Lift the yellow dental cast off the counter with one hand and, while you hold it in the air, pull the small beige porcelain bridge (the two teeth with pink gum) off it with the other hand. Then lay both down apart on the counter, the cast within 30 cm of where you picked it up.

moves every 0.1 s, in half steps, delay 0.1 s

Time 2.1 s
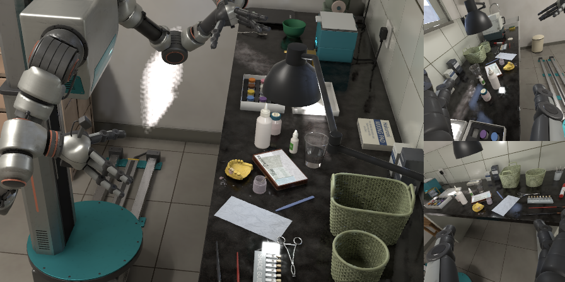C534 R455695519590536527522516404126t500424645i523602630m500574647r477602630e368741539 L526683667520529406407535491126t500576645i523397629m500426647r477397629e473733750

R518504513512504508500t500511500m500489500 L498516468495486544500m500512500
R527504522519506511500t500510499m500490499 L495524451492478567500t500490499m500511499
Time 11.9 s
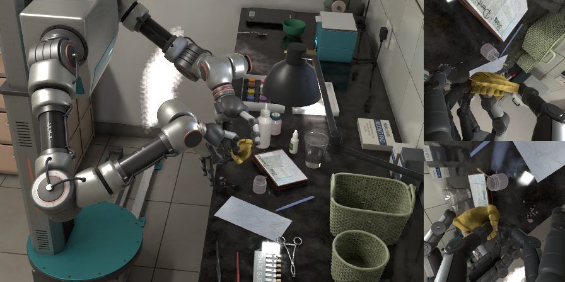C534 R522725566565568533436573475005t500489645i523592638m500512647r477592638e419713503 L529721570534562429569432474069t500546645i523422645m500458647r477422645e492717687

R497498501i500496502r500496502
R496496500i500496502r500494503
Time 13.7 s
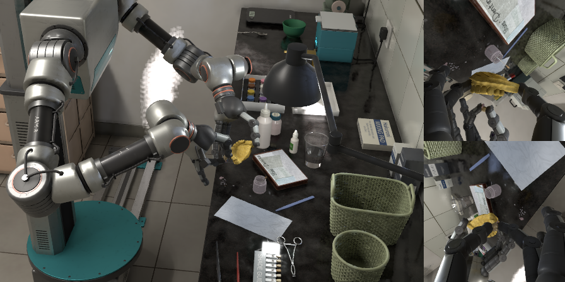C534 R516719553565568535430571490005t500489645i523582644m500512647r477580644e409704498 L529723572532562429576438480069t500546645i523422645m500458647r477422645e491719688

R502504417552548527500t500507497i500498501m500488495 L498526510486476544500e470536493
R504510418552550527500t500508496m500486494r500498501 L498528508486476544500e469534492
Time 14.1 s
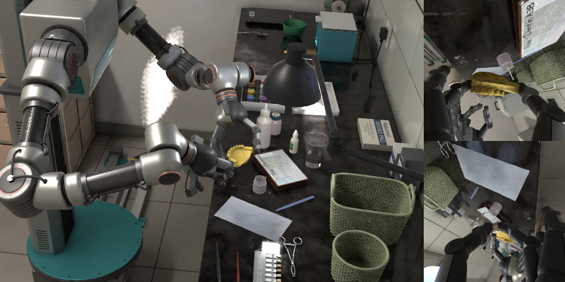C534 R516720535564567538424549542005t500489644i523580644m500512647r477580644e401705498 L528729574524563427594466501069t500546645i523422645m500458647r477422645e485726687

R508528422551548529500t500511495m500480491 L501532503490476544500e491512500
R508538426551546529500 L501532503491476542500e497506505
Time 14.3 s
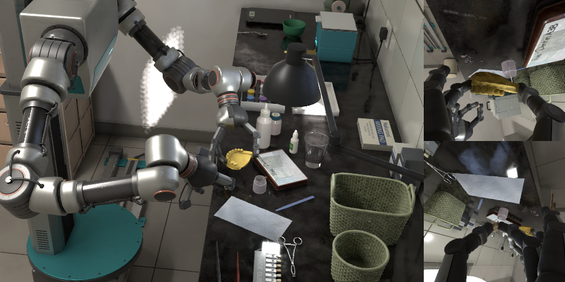C534 R517722526564566539429531563004t500490644i523580645m500512647r477579645e400706499 L528732574520564426598483511069t500546645i523422645m500458647r477422645e482728686

R509548434550546530500t500511495i500499500m500480490r500499500 L501532503493480534500
R508558446548546529500 L500528500494488522500
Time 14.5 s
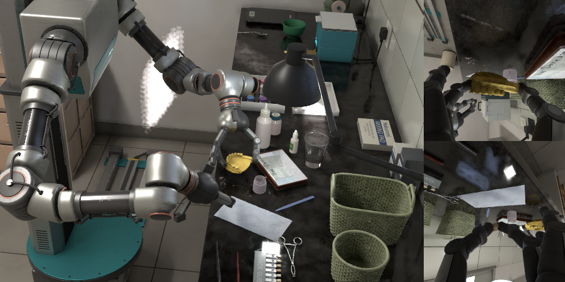C534 R518727518564565542439509579004t500490644i523579645m500512647r477579645e400709500 L528736574516564425598499520069t500546645i523422645m500458647r477422645e482729686

R505560462537536524500 L500528500498494510500
R504558478524522516500 L500522500
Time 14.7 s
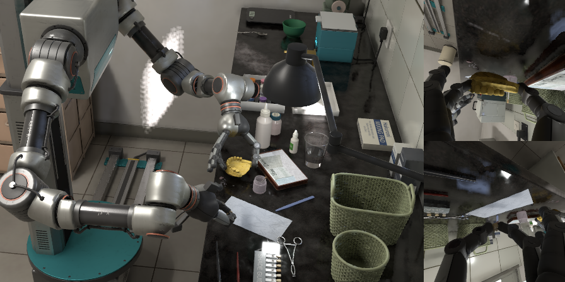C534 R518734513563564543453488588004t500490644i523578645m500512647r477578645e401711501 L528739574515564425597506524069t500546645i523422645m500458647r477422645e480730686

R502548490510512507500t500509496i500499500m500483492 L499518502
R502536496t500506498m500489496r500499501 L501514503
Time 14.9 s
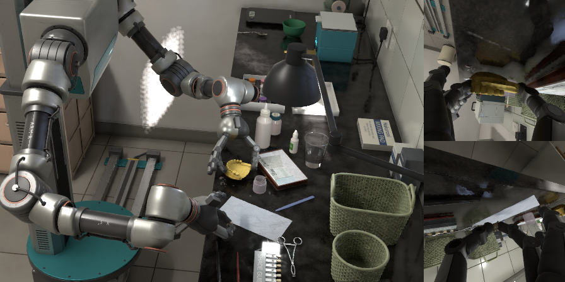C534 R519740511563564544460479589004t500490644i523578645m500512647r477578645e401713502 L528741574515564425597506524069t500546645i523422645m500458647r477422645e480731686

R500526500t500504498i500501500m500490496r500501500 L500510500
R500516500e503512508 L500506500
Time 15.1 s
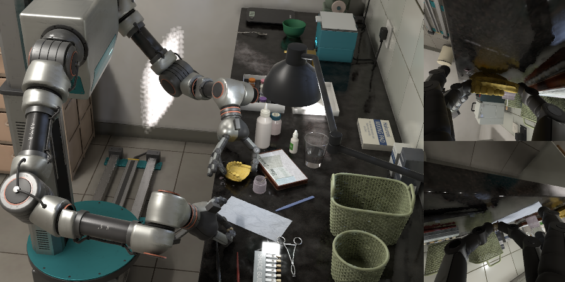C534 R519744510564564543461479590005t500489645i523578645m500512647r477578645e401716503 L528743574515564425597506524069t500546645i523422645m500458647r477422645e479732687

Rt500505498i500502499m500490496r500502499
hold
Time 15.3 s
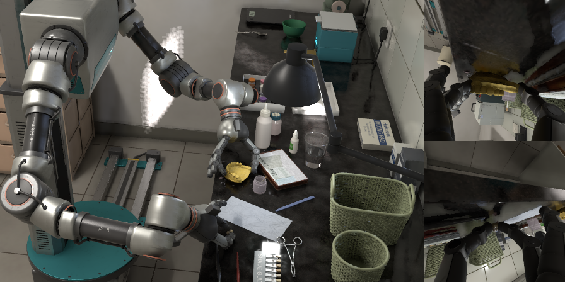C534 R519745510564564543461479590005t500489644i523579645m500512647r477578645e401716504 L528743574515564425597506524069t500546645i523422645m500458647r477422645e479732687

hold
Rt500503499m500495498 Lt500488499m500518498
Rt500501500m500499500r500499501 Lt500499500m500500501
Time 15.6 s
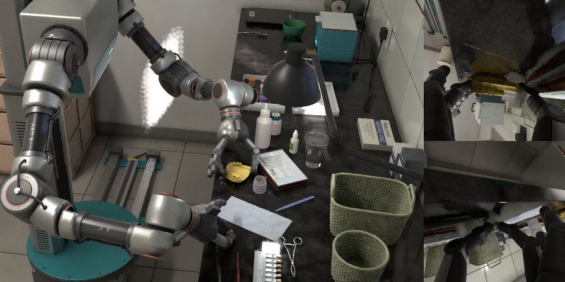C534 R519744510564564543461479590005t500489644i523579644m500512647r477579644e401716504 L528743574515564425597506524069t500546645i523422645m500458647r477422645e479732687

Rt500499500i500500501m500501500 Lt500501500m500499500
Rt500498500m500501500 Lt500502500m500499500
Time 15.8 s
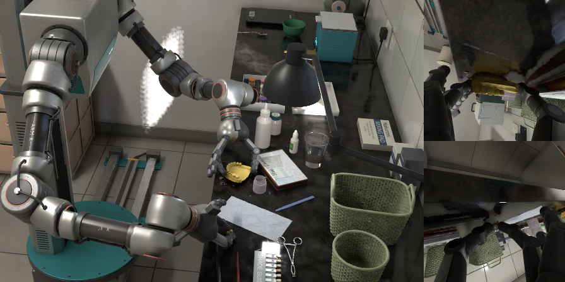C534 R519744510564564543461479590006t500489644i523579644m500513647r477580644e401716504 L528743574515564425597506524071t500546645i523422645m500457647r477422645e479732687

Rt500497500m500502500r500499500 Lt500502500m500499499
Rt500496500m500502499 Lt500503501m500498500
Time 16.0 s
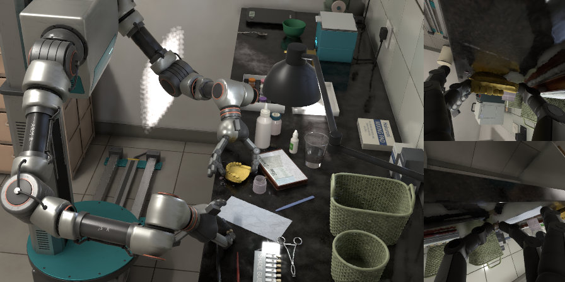C534 R519744510564564543461479590008t500488644i523580644m500514648r477579645e401716504 L528743574515564425597506524074t500547645i523422645m500456647r477422645e479732687

Rt500490500i500509495m500507499r500510494 Lt500512501i500490495m500488500r500490495
Rt500488501i500512493m500505499r500514492 Lt500513500i500486492m500487500r500486492
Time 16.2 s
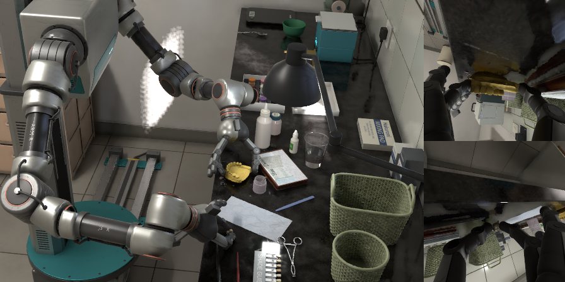C534 R519744510564564543461479590010t500488644i523580645m500515647r477578645e401716504 L528743574515564425597506524076t500549645i523422645m500455647r477422645e479732687

Rt500487501i500513492r500514492 Li500486492m500490500r500486492
Rt500489501i500512492r500512492 Lt500505499i500487491r500487491
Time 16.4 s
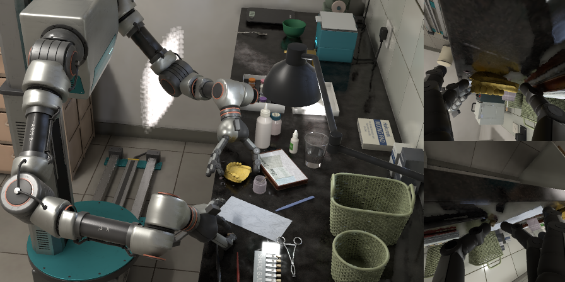C534 R519744510564564543461480590017t500484644i523586642m500519647r477585641e401716504 L528743574515564425597506524091t500556646i523415641m500447647r477415641e479732687

R497498496t500490501i500511492r500510493 L499496502t500501500i500490493r500490493
R494488495i500509493r500509493 L498486508t500499500i500492494r500492494
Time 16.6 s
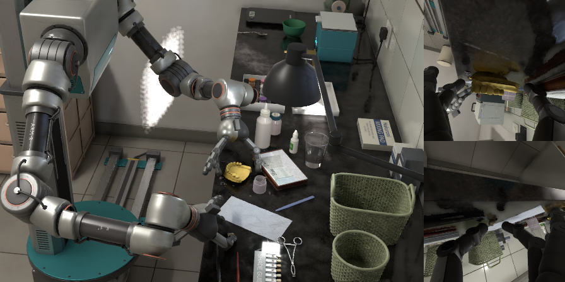C534 R519744511564564543460480590023t500479644i523593637m500520647r477592637e401716504 L528743575515564425597506524099t500560645i523407637m500443647r477407637e479732687

R485466489502500501500t500494501i500506495r500507495 L497468521t500498500i500494496r500494496
R474442481t500502501 L494444537i500496497r500496497
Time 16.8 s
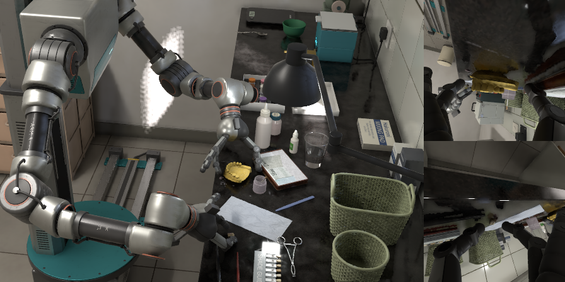C534 R518743510564564543461479590028t500474645i523599632m500520647r477598633e401716504 L527742575515564425597506524100t500560645i523402633m500443647r477402633e479732687

R466428477t500505500 L490430544
R463426476t500506500i500501499 L490426544i500499499r500499499
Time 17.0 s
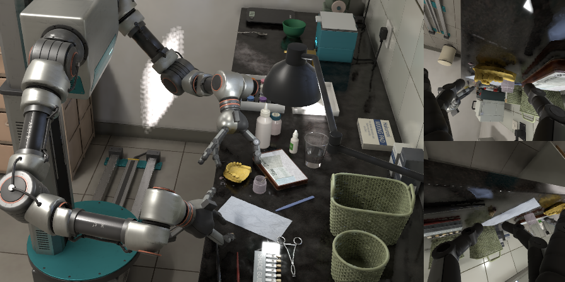C534 R515737508564564543461479590030t500472645i523602630m500520647r477602630e398712502 L527736579515564425597506524098t500559645i523398630m500443647r477398630e481732690

R466430475 L493428539
R470438479e484482492 L493436532
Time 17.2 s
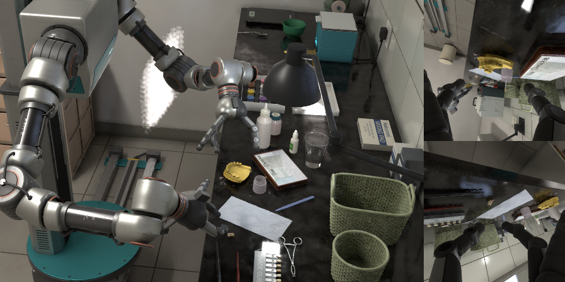C534 R511729505564564543461479590026t500476645i523602630m500520647r477603629e395708500 L526728584515564425597506524098t500559645i523398629m500443647r477398629e483730693

R476454484i500501499 L494452526
R485470489 L498468519
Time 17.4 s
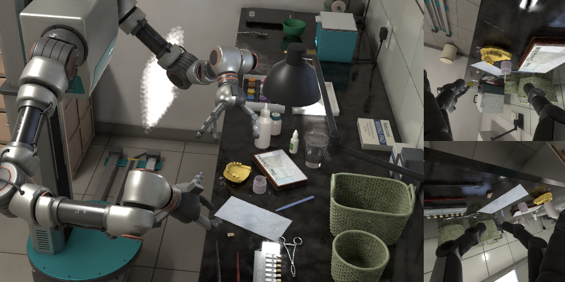C534 R508722503564564543461479590025t500477645i523601630m500520647r477602629e393706499 L525721588515564425597506524098t500559645i523398629m500443647r477398629e485728695

R492484494i500502498 L500482509
hold
